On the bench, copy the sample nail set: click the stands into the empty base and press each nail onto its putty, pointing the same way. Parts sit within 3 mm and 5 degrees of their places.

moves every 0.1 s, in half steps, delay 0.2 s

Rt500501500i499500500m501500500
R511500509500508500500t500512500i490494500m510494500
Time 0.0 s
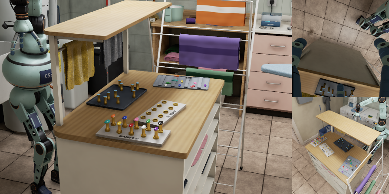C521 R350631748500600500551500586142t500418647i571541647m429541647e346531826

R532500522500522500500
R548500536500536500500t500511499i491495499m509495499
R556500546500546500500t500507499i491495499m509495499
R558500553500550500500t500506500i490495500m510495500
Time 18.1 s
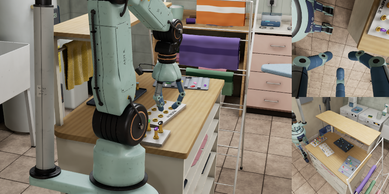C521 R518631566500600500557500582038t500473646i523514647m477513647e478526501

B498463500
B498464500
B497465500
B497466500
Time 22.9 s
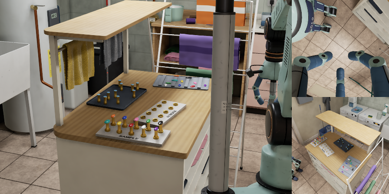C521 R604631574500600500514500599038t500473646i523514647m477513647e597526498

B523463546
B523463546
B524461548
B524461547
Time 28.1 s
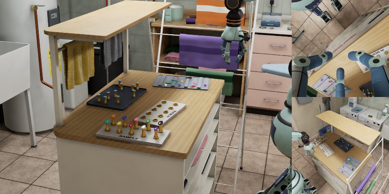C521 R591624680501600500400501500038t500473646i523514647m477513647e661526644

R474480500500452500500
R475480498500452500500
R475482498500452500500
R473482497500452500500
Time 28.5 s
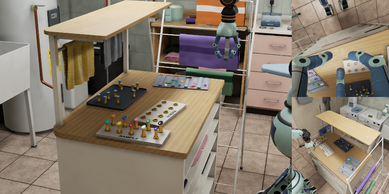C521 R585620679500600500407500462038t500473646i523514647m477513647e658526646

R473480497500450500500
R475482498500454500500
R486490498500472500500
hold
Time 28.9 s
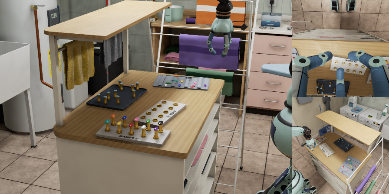C521 R578615679500600500431500428038t500473646i523514647m477513647e655526648

R500500500
hold
B501500500
B509499501
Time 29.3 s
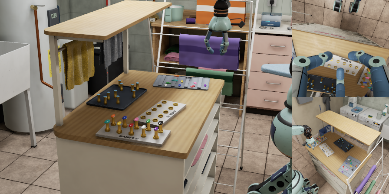C521 R576613678500600500441501419038t500473646i523514647m477513647e654526648

B522497501
B537494501
B548493501
B554492502
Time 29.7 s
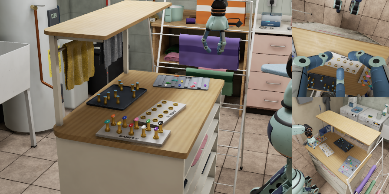C521 R574613680500600501441500419038t500473646i523514647m477513647e650526650

B554492502
B549493502
B539495501
B524497501
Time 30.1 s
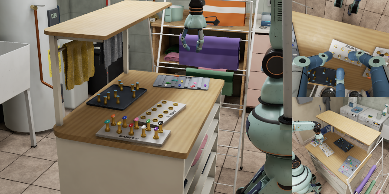C521 R549614691500600500441501419038t500473646i523514647m477513647e630526660

B508499501
hold
hold
hold
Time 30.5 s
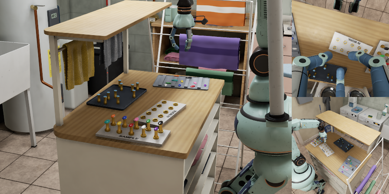C521 R540614695501600500441501419038t500473646i523514647m477513647e619526666

hold
hold
hold
hold
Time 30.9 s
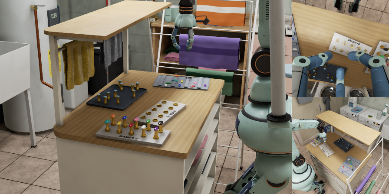C521 R542613695500600500441501419038t500473646i523514647m477513647e620526665

hold
hold
R500504500
R503514499e500512500
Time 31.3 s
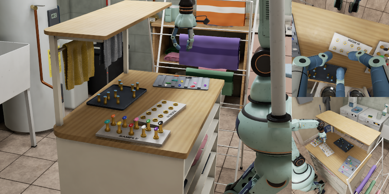C521 R542613695500600500441501419038t500473646i523514647m477513647e619526665

R503524499e500528500
R503534499e500540500
R503538499500500500500e500544500
R499548502e497544501
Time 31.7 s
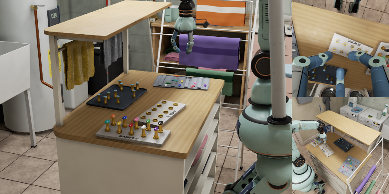C521 R542618695501600500441501419038t500473646i523514647m477513647e619529665

R497546501e497542501
R497540501e500540500
R498538499e500540500
R500538500e500538500
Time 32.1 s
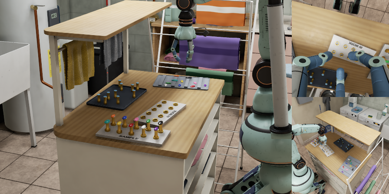C521 R542627695501600500441501419038t500473646i523514647m477513647e619538666

R500542500e500538500
R500538500e500538500
R500534500e500538500
R500538500e500538500
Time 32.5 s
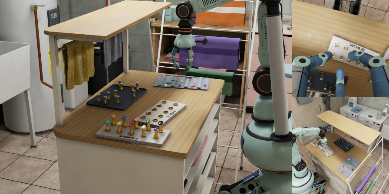C521 R542637695501600500441501419038t500473646i523514647m477513647e619547666

R497542501e498540499
R497542501e500540500
R500542500e500542500
R500542500e501542498
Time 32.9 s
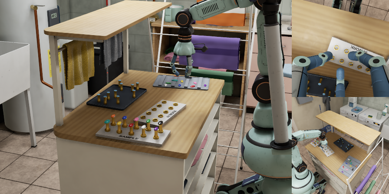C521 R542645695501600500441501419038t500473646i523514647m477513647e619556666

R500540500e500542500
R500544500e500544500
R500544500e501544498
R500538500e503542499
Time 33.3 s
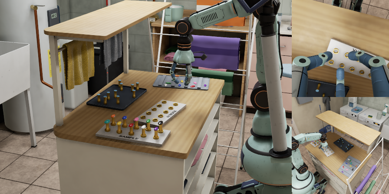C521 R542653695501600500441501419038t500473646i523514647m477513647e618565666

R500532500e503542497
R500524500e506540496
R500512500e505524498
hold
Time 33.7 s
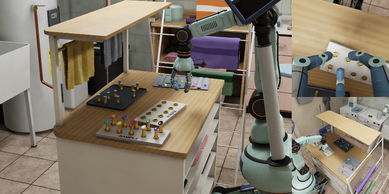C521 R542662695501600500441501419038t500473646i523514647m477513647e619574665

R500500500
R500502500500500500500
hold
R500502500
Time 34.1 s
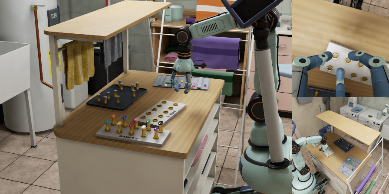C521 R542663695500600500441501419038t500473646i523514647m477513647e619577665

R491504507501500503500
R473504517504502506500
R452504530505504509500
R436504542505506513500
R425506548506506516500
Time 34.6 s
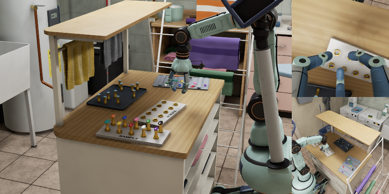C521 R538664697497600502440500420038t500473646i523514647m477513647e618578665

R419506552506506516500
R418504554506506516500
R414504557506506516500
R415506555506506516500
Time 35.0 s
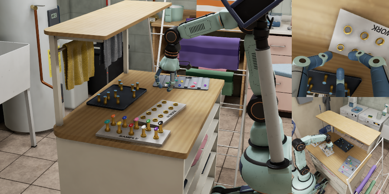C521 R523664706489599506437497422038t500473646i523514647m477513647e607579670

R415506555508506517500
R419506552507506518500
R423508547505506518500
R432508542505506518500
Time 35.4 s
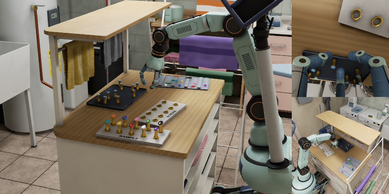C521 R501665720477597511434493425038t500473646i523514647m477513647e593584676

R442510538507504518500
R457510529506504516500
R467510521
R479508513
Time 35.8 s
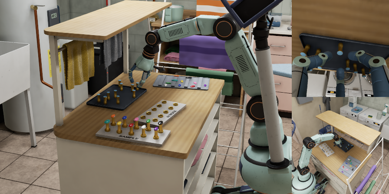C521 R487667729466592516433488427038t500473646i523514647m477514647e585588681

R491504505501500503500
hold
hold
hold
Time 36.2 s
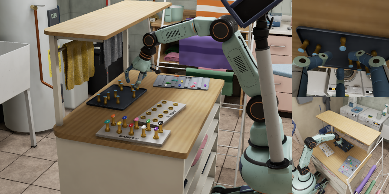C521 R483669731463591517432486428038t500473646i523514647m477514647e582590683

R502522496t500505500i496497500m504497500
R503542493
R502548494i496497500m504497500
R503542499t500505500i495498500m505498500
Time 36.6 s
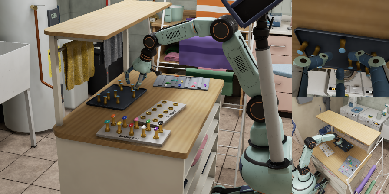C521 R484672731463591517432486428034t500475646i522513647m478513647e582590683

R502530501i495498500m505498500
R500518500t500505500i495498500m505498500
R500508500t500505500i495497500m505497500
R500504500t500505500i495497500m505497500
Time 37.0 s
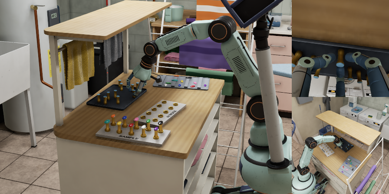C521 R484679731463591517432486428022t500481646i516510647m484510647e580592683

Rt500505500i495497500m505497500
Rt500505500i495497500m505497500
Rt500501500i498499499m502499499
Rt500505497i493495495m507495495
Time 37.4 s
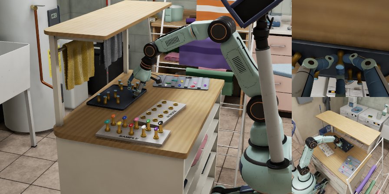C521 R484680730463591517432486428011t500486647i512507647m488507647e580592684

Rt500509494i487492491m513492491
R501498498t500512494i484491490m515491491
R501488492t500512494
R505478483t500508496i490494494m508495495
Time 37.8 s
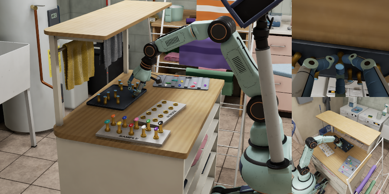C521 R484680730463591517432486428007t500487646i510506646m491505645e580592684

R512472468499500497500
R516470453496500494500
R519474436497500492500
R524474423497500492500
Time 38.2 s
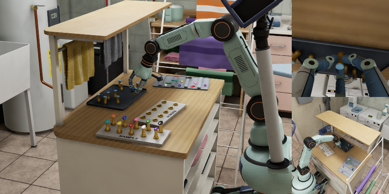C521 R486675725464592517432487428007t500488646i510506646m491505645e582590681

R527476413495500491500
R529480408495500491500t500509495i488492493m510494494
R528484410497500492500t500510495i487491492m512493494
R530484406497500492500t500512494i485490491m513493493
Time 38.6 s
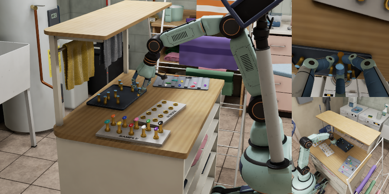C521 R492670708469594515431489428007t500488646i510506646m491505645e589586676

R531488404495500491500m513493492
R530490406494500493500
R529492408494498493500
R530494406495498491500
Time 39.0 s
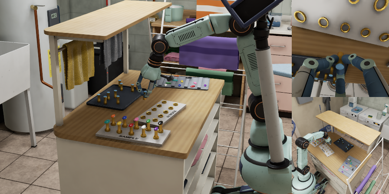C521 R499667687475596513430491429007t500488646i510506646m491505645e596582671

R527494413495500491500
R524496419495500491500
R522500433495500491500
R518502444494500493500
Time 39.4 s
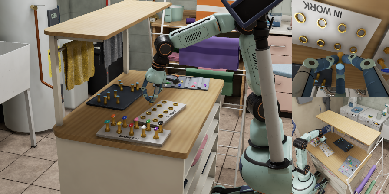C521 R505666669479597510430493429007t500488646i510506646m491505645e601581670

R512504457t500510495i487492492m509494495
R509506469t500508496i490493493m507495496
R505504483
hold
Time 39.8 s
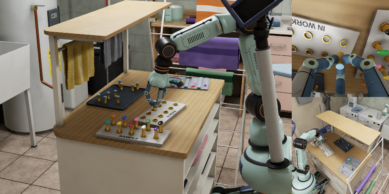C521 R509666657483598508430494429007t500488646i510506646m491505645e601581669

hold
hold
R500516500501500498500t500513493i484490490m513492492
R500532500503500497500t500516491i481488486m517490489
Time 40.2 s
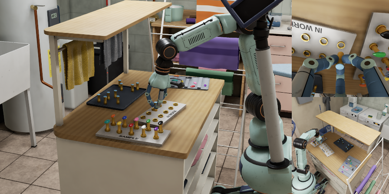C521 R510666655484598507430493429007t500488646i510506646m491505646e601581669

R500536500i480487486
R500534500503500499500
R500526500
R500518500
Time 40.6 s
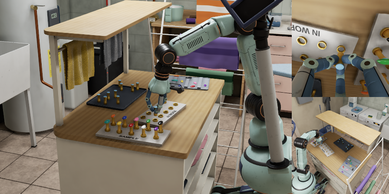C521 R509673655485598509430496429006t500488646i510505646m491505645e598581669

R500514500
R500512500
R500512500
R500512500
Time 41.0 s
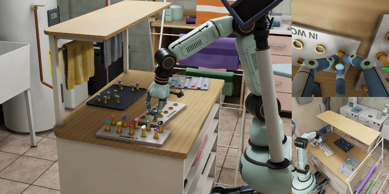C521 R509677655485598509430496429006t500488646i510505646m491505645e596582668

R500510500
R502510501t501517490i480487485m518489488
Rt501519488i477485482m520487485
R502508501t501521487i475484480m523486483
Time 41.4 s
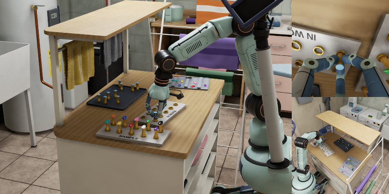C521 R509678654485598509430496429006t500488645i510505646m491505645e596582668

Rt501522486i474483478m524485481
hold
hold
R502500501
R502492501
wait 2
R502496501t501517490i480486485m519488487
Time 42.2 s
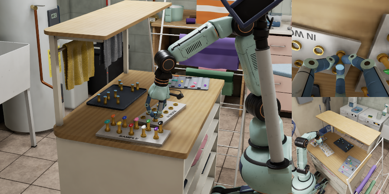C521 R509678655485598509430496429006t500489645i509506645m491505645e596582668

R502498501t500506497i493495496m507496496
R502496501t500499500i501500500m499500500
R502492501t500497500i502501500m497501500
R500482500t500495500i504502500m496502500
R498470504t500485501i512507500m487507500
R486456518499500502500t500488501i513508500m486508500
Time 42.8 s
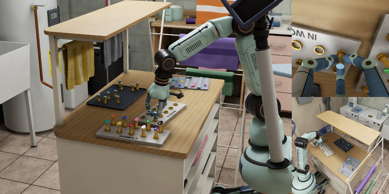C521 R509677655485598509430496429011t500486645i512507646m489507646e596582668

R472450536499500506500i511506500m489506500
R456458557502500510500i504502500m496502500
R445474572503500512500
R437488580503500514500i499499500
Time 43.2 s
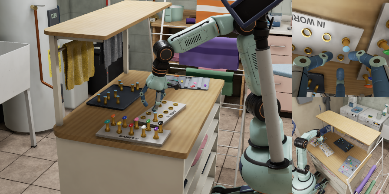C521 R505668660482598509430494429039t500474646i524514646m476514646e598582669

R438496582503498514500
R439504580503498512500
R437508580503500512500
R437512580502500512500
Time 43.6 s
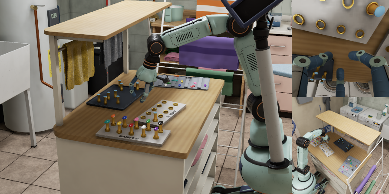C521 R491665678473596510432488428038t500473646i524514646m476514646e593583670

R438514582501500513500
R443514576503500514500
R446512570503500512500
R453510558503500512500
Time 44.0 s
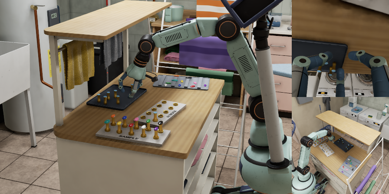C521 R477668695465593511433483428038t500473646i524514646m476514646e583588674

R464510548502500512500
R473512536500500509500
R482514523502500505500
R491510511
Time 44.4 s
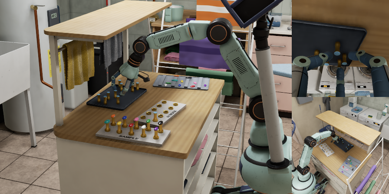C521 R468669706458590512434479428038t500473646i524514646m476514646e576593678

hold
R500500500
hold
R500502500t500504500i496498500m503498500
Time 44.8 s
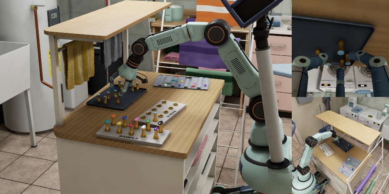C521 R466671710456589513435478427038t500473646i524514646m476514646e574594679

R498514499
R498528499t500504500m503498500
R498536499t500504500i496498500m503498500
R501534498t500504500m503498500
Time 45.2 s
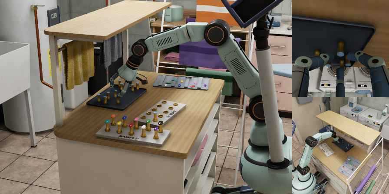C521 R466673709456589513435478427032t500477646i521512646m478512646e574594679

R501524498t500504500i496498500m503498500
R500512500t500504500i496498500m503498500
R500506500t500504500i496498500m503498500
Rt500504500i496498500m503498500
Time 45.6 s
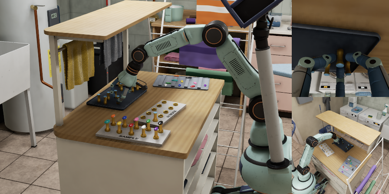C521 R465680709456589513435478427024t500481646i517510646m482510646e572596680

Rt500504500i496498500m504498500
R500500500t500504500i496498500
Rt500504500i496498500m504498500
Rt500499500i498499500m504498500
